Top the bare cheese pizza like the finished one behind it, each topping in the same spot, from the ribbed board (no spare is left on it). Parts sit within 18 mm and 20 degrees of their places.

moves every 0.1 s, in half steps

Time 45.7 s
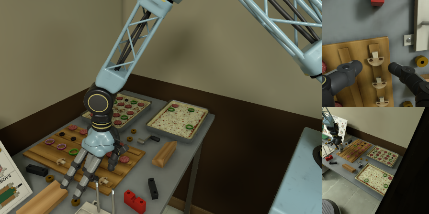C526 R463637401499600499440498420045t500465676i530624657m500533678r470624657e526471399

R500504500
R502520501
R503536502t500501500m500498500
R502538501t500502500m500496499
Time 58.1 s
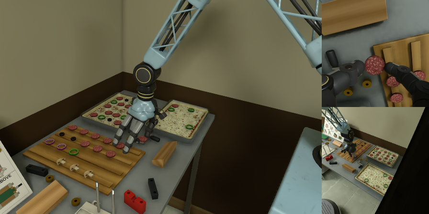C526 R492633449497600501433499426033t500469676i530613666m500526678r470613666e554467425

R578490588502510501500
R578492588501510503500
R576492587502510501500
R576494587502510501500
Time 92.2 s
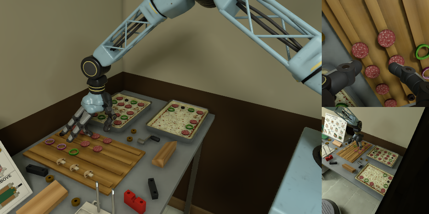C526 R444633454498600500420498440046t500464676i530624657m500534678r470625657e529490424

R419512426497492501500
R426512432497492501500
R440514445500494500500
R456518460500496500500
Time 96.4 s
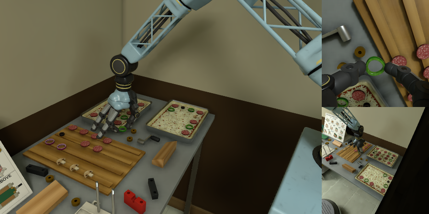C526 R472632466497600499418497443031t500472676i530614666m500526678r470614666e547480432

R596500558498506499500
R594500557500506500500
R596502558501506498500
R596504558501506498500
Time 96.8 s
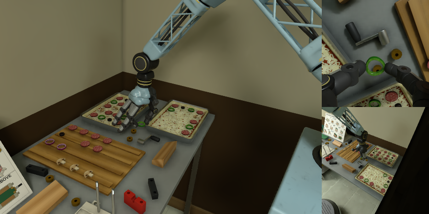C526 R489632476497600498416497446031t500472676i530614666m500526678r470614666e559477438

R594508557498506499500
R594510557500506500500
R589514553500506500500
R577516544
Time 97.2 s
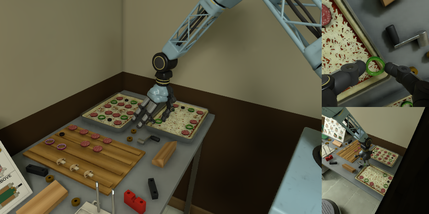C526 R511634489497600499413497451031t500472676i530614666m500526678r470614666e571477443

R557518534500504500500
R538520523
R519514511
R505504503
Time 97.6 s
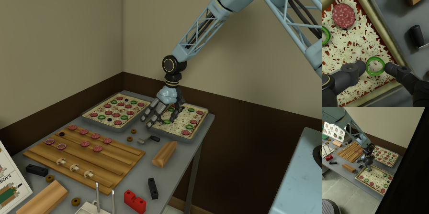C526 R519637494497600498412497452031t500472676i530614666m500526678r470614666e576479447

hold
hold
R498512496
R497522493t500502500m500498500
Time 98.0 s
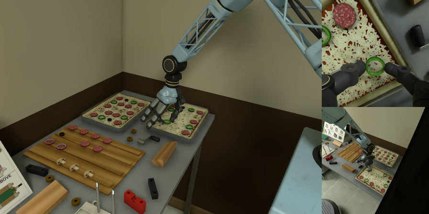C526 R519638494497600499412497452031t500472676i530614666m500526678r470614666e576479447

R498522496t500501500i500501499m500499500
R498514499t500499500i500501500m500501500
R500508500
Rt500498500i500501499m500501500
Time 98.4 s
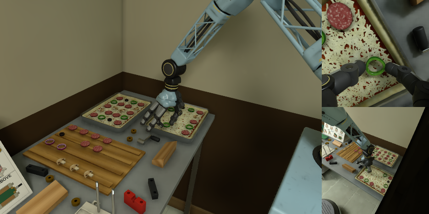C526 R519642494497600498412497452033t500471676i530613667m500527678r470614666e574481448

Ri500500501m500501500
R500500500500502500500t500497500i500501500m500503500
Rt500497500m500503500
Ri500505496m500503500r500506496
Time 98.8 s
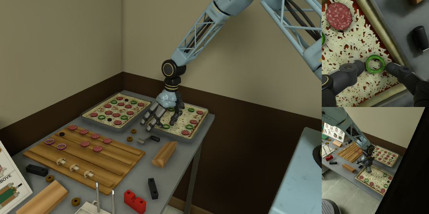C526 R519642494497600499412497453038t500468676i530614666m500529678r470614666e574481448

R501498498i500508493m500502500r500508494
R501486498t500499500i500508493r500508494
R497472498500498500500t500498500i500506495m500502500r500505496
R477460484500496500500t500498500i500504497m500502500
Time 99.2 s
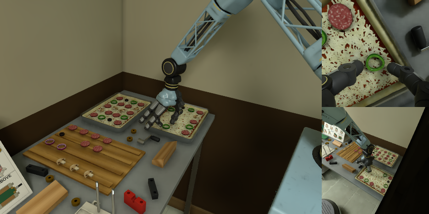C526 R519639494497600499412497452042t500467676i530622659m500531678r470622659e575480447

R454458468500492500500i500502498r500502498
R428464450500488500500r500502498
R417474441500486500500i500502498
R408484436500486500500i500504496r500503497
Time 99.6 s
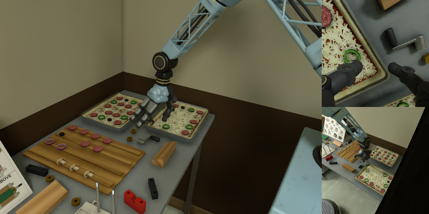C526 R507632484497600498416497446044t500465676i530621660m500533678r470622659e569475441

R405486436500486500500
R406490435500486500500
R408492436500486500500r500504496
R408494436500486500500
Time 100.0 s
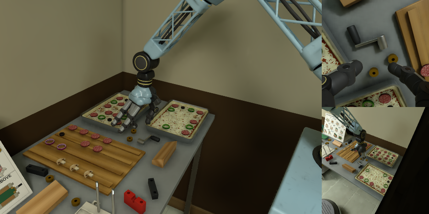C526 R488630471498600498422497438045t500465676i530622659m500533678r470622660e558475435

R406496435500486500500
R406498435500486500500
R407500433500486500500
R406500435500488500500
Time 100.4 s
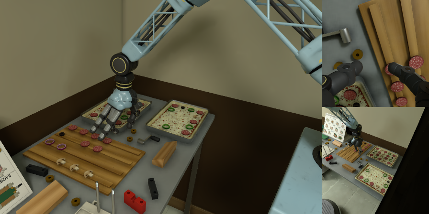C526 R469629458498600498428498430045t500465676i530622659m500533678r470622659e546478429

R408500436500488500500
R408502436500486500500
R408504436500486500500
R408506436502486501500
